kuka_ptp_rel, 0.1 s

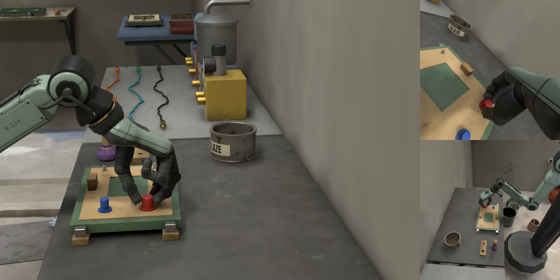R joints 10 5 116 16 -88 -24, 570 -15 64, 0 0 -100, 95 30 0, 18, tips 19 35 148, 32 72 150, 8 72 150, -13 52 67. Torso joints 685. Camera 645 -1110 517, 4 95 -31, 100 -4 -2

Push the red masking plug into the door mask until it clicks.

PTP_REL {A1 -1.60, A2 0.02, A3 2.00, A4 -0.90, A5 -1.58, A6 1.79}
GRIP(36.6)
SET_thumb({thumb_x 0.0, thumb_y -3.2, thumb_z 0.3})
SET_index({index_x -0.5, index_y 4.0, index_z -0.2})
SET_middle({middle_x 0.0, middle_y 5.1, middle_z -0.2})
SET_ring({ring_x 0.0, ring_y -1.5, ring_z 3.6})
